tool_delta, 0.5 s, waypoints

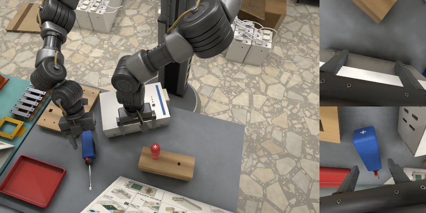R -271 734 272, 9 89 -46, 98 1 21, 66. L -80 735 336, 2 99 -10, -97 0 -23, 109. Base. Camera 794, 0 86 51, 100 0 0

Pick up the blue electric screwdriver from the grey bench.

R501500523501499496500 L500500500501501500500 B500500500
